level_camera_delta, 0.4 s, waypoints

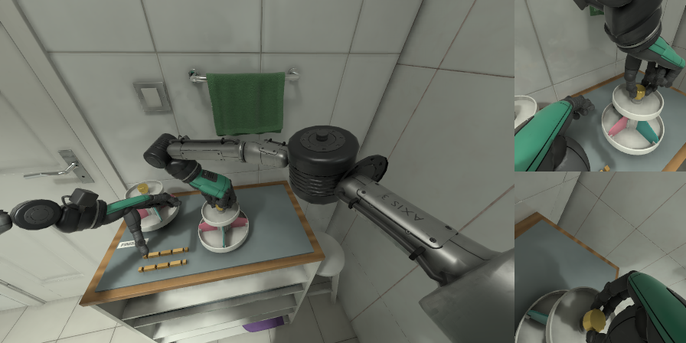R -106 389 358, -1 100 0, 100 1 8, 20, tips 14 26 124, 24 62 125, 5 59 124, -10 43 56, -22 42 51. L -241 389 280, 57 82 -8, -14 0 -99, 96, tips 15 28 114, 21 -120 114, 4 -122 116, -13 -122 112, -28 -118 91. Base. Camera 553, 1 60 80, 100 -1 0

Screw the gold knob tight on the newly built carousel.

R500500501500484500502t500499500i500502500m500501500r500499500l501500501 L500501501500500500500t500500500m500500500r500500500l500500500 B500500500
